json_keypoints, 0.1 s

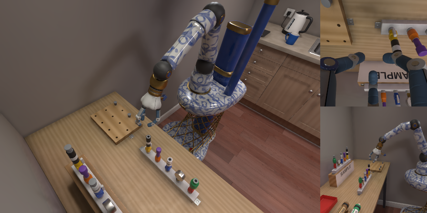R 570 122 987, 38 7 -92, 28 94 19, 36, tips 0 -26 145, 21 15 146, -23 12 146. Base. Camera 833 536 1587, -45 -54 -71, -81 59 7
{"arm": {"points": [524.3, 113.6, 1097.9, 561.9, 96.0, 981.9, 577.9, 148.8, 992.7], "thumb": [0.0, -25.9, 145.5], "index": [21.4, 14.7, 145.9], "middle": [-23.4, 12.4, 146.1]}, "base": [0.0, 0.0, 0.000]}

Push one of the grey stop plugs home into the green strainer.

{"arm": {"points": [512.7, 73.5, 1065.3, 550.4, 53.3, 949.1, 568.2, 110.4, 961.0], "thumb": [0.0, -28.1, 146.5], "index": [24.5, 15.0, 146.7], "middle": [-25.4, 14.4, 147.1]}, "base": [-0.1, -0.2, 0.000]}
